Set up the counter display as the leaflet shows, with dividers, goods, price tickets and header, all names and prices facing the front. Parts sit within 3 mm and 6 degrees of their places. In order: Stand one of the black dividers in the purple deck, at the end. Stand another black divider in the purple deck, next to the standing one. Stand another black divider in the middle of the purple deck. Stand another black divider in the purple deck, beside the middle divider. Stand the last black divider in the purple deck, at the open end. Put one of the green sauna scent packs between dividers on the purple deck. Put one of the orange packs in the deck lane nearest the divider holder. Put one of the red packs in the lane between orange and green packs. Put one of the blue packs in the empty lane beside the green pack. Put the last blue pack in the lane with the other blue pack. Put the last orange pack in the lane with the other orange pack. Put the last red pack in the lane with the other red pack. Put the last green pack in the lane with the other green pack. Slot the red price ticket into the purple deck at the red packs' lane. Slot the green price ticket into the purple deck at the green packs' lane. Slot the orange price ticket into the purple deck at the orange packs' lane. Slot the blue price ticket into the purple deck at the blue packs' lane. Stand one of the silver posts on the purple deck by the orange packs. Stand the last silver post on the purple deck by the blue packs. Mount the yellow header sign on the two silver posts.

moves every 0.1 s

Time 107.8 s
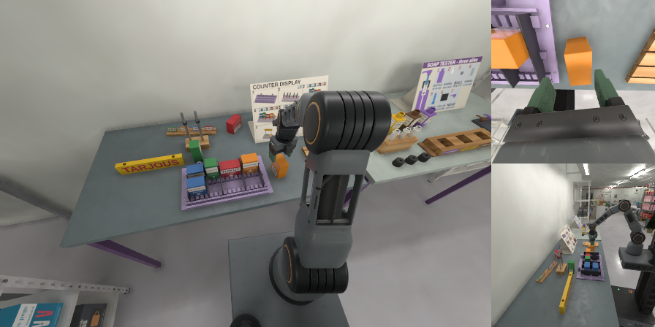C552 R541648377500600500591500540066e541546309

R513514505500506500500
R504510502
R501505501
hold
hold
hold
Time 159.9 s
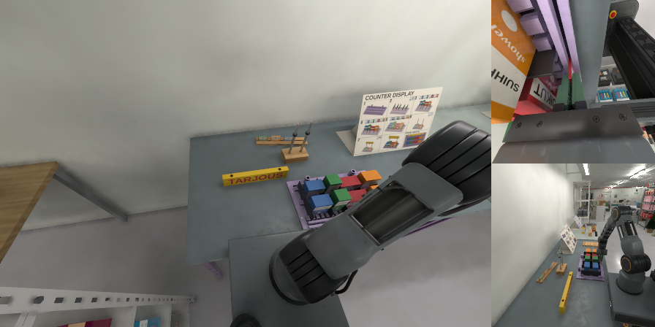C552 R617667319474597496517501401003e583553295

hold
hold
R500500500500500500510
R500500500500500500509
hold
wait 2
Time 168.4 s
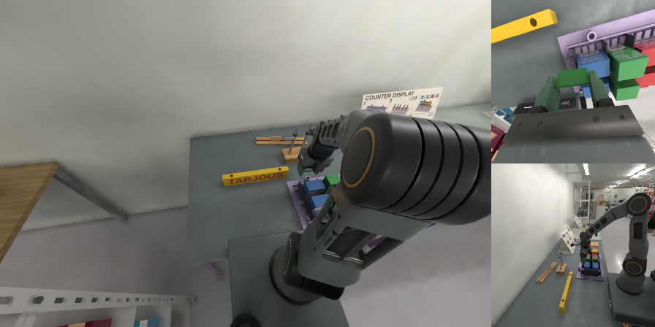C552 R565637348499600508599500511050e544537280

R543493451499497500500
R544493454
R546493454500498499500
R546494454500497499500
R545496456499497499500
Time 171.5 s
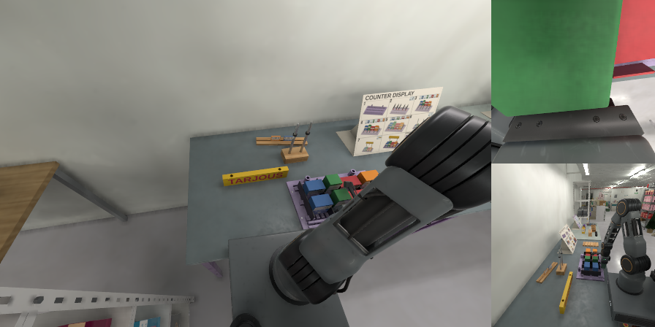C552 R598668314499600506599500517050e567543288

R500505499
R500505499
hold
R500502500
hold
hold
R500500500500500500500
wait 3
R500500500500500500510
R500500500500500500506
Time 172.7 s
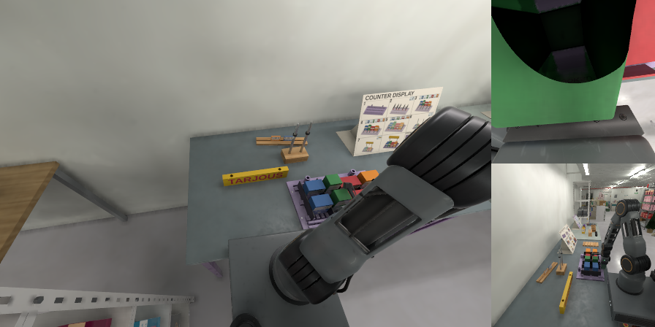C552 R598670314499600507599500517050e568543289

hold
hold
hold
hold
R500498500
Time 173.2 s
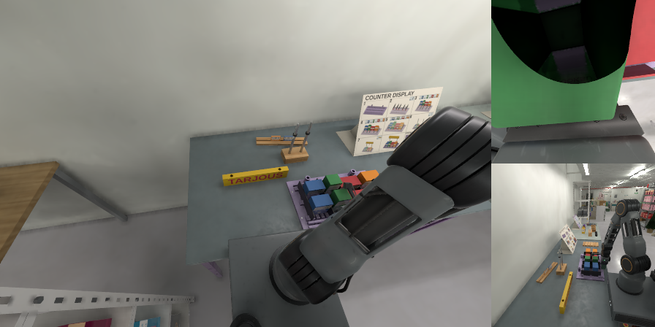C552 R598670314499600507599500517056e568543289

R500495500
R500489500
R500480500
R500476500
R500480499
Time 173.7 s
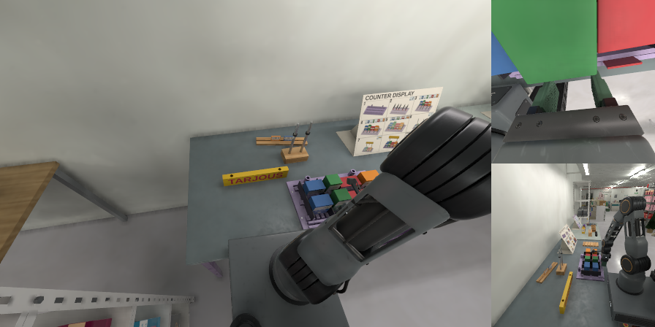C552 R598662314499600507599500517056e562540285

R500488500
hold
hold
R500500500
hold
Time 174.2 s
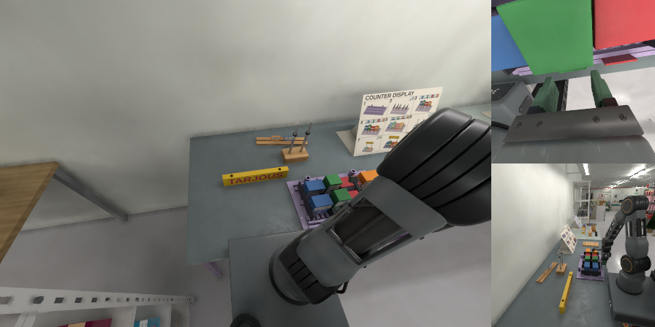C552 R598659314499600507599500517056e559539283

hold
B495500500
B482500500
B467500500
R500499497500500500500 B460500500
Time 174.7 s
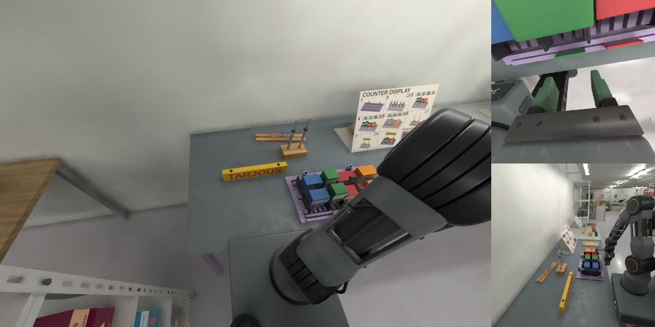C552 R598659314499600507599500517056e558539285

B464500500
B477500500
B492500497
B500500488
B502500474
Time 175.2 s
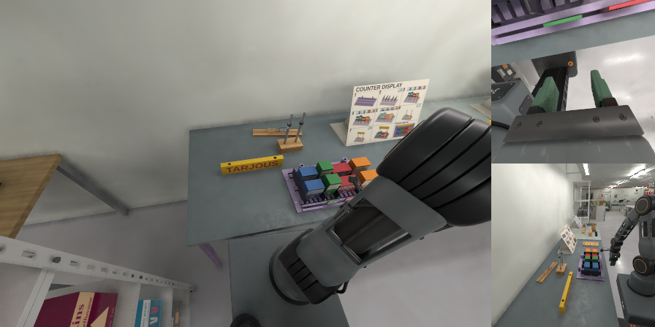C552 R598659313499600506599500517056e559539282

R501500499 B501500459
B500500447
B499500437
B500500430
B500500425
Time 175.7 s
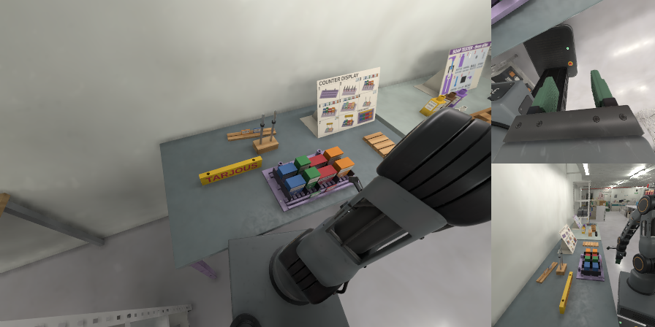C552 R598659314499600506599500517056e558539283

B500500422
B500500421
B500500424
R500500500 B500500429
B500500437
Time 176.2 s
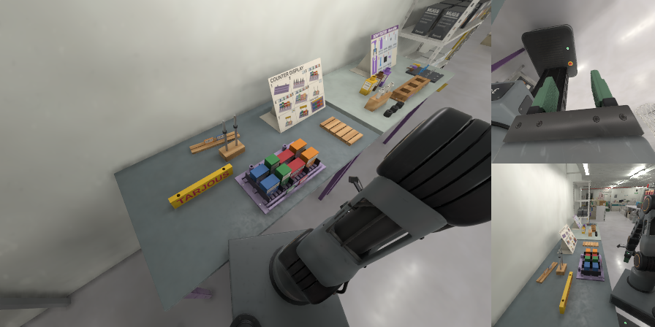C552 R598659313499600506599500517056e558539283

B500500447
B500500459
B500500472
B500500485
R499500501 B496500496
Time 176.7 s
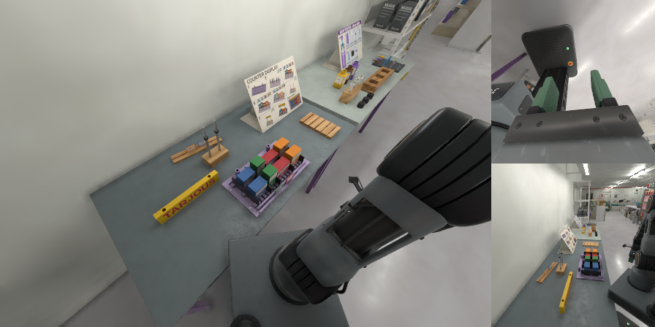C552 R598659313499600506599500517056e559539282

B487500501
B479500501
B481500500
hold
hold
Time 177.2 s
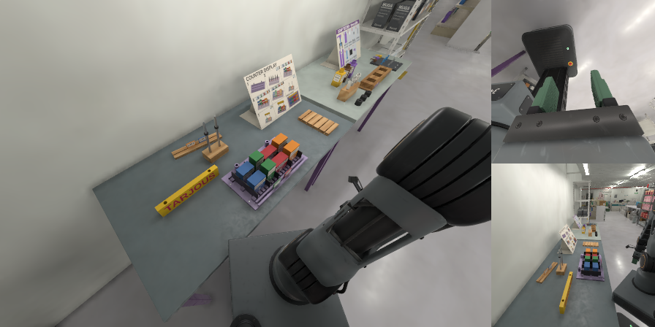C552 R598659314499600507599500517056e559539283

hold
hold
hold
B500500506
B500500519
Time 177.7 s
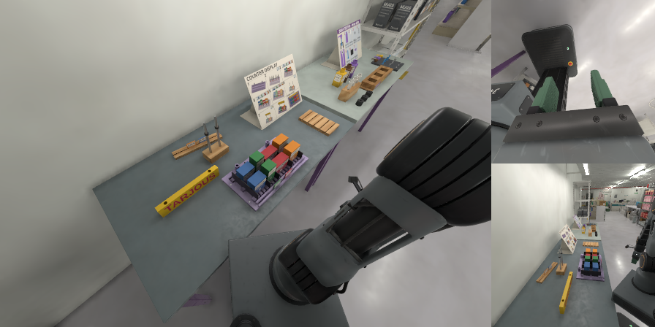C552 R598659314499600506599500517056e559539282

B500500537
B500500552
R499500501 B500500563
B500500570
B500500573
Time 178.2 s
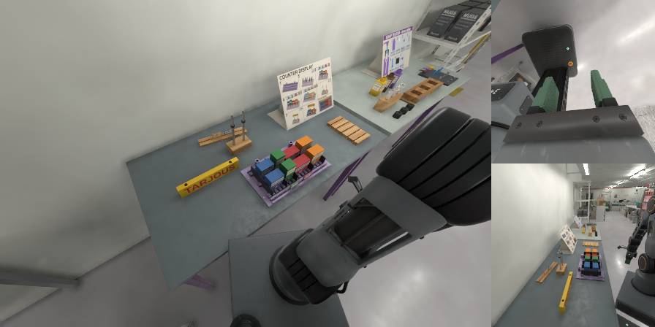C552 R598659314499600506599500517056e559539282

B500500572
B500500566
B500500558
B500500545
B500500529
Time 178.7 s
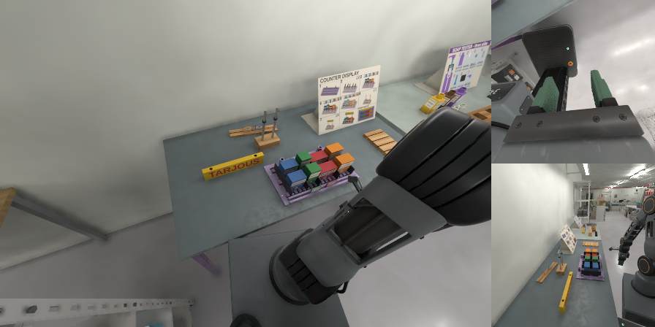C552 R598659314499600506599500517056e559539282

B500500513
R501500499
hold
hold
hold
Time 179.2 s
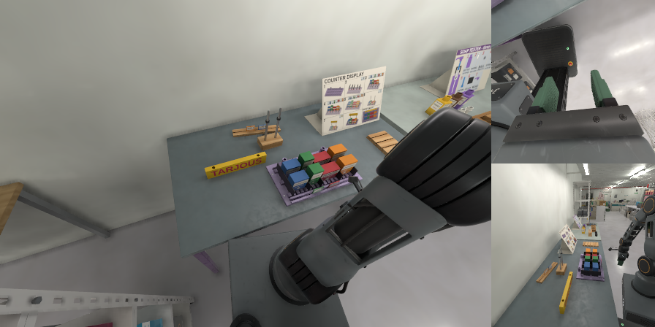C552 R598659314499600506599500517056e559539283

hold
B508500500
B523500501
B539500501
B548500501
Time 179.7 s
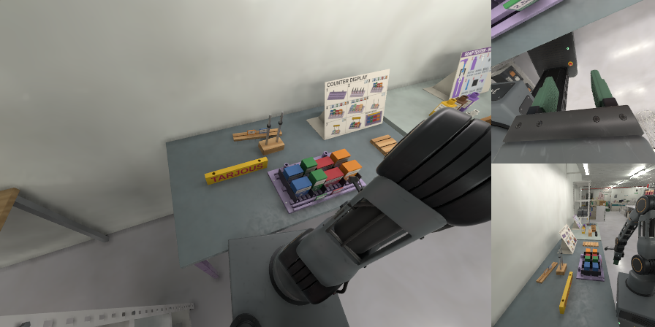C552 R598659314499600506599500517056e559539280

B549500501
B541500501
B528500500
hold
hold
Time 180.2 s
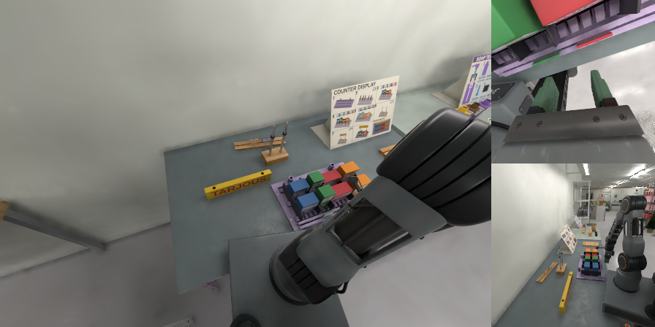C552 R598659313499600506599500517056e559539282

hold
hold
hold
hold
R500493500500500500503
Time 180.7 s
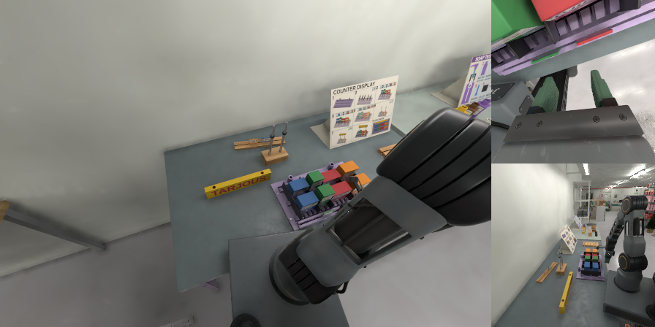C552 R598659314499600506599500517056e559539283

R499484502
R495470507
R488460514
R479459526
R472463537
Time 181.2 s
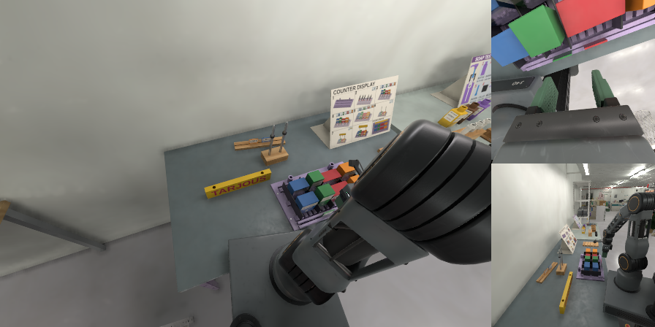C552 R592642322500600506599499517059e546536275

R468467543
R466469545
R465470545
R465470545
R464472546
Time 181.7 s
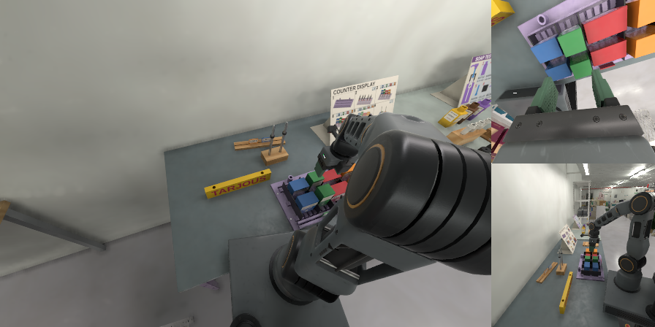C552 R574625345500600506599499517059e542536272

R464474548
R463478549
R463481549
R461485551
R461490551
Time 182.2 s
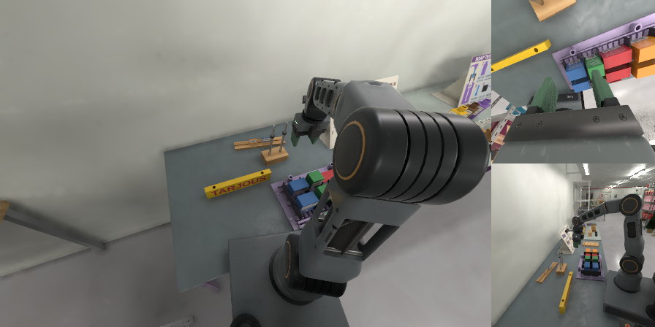C552 R556615368500600506599499517059e544538285

R460495552
R461498552
R460503553
R460506553
R460508553
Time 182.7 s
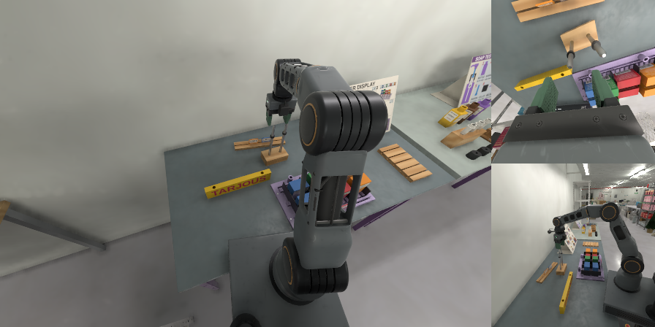C552 R534615397500600506599499517059e539546308

R461510552
R462514550
R465518546501499501500
R474528534
R484538522
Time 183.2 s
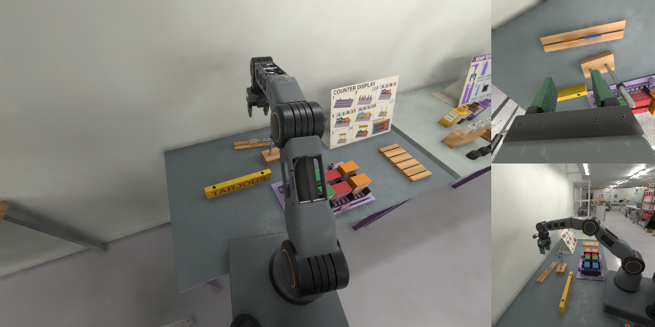C552 R518623417499600506598500517059e531565330

R492544511
R497546504
R500547500
R501546500
R500546501
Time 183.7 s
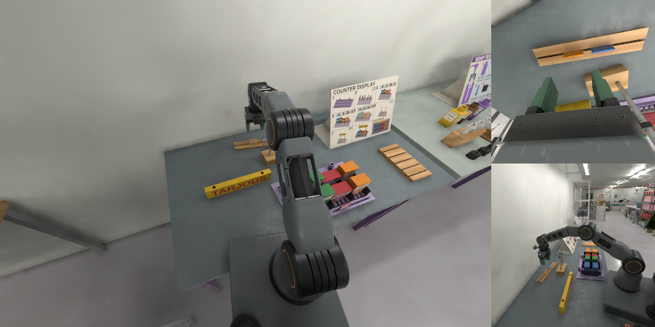C552 R516649420499600507598500518059e530573336

R500545501
R500536500
R500527500
R500514500
R500506500
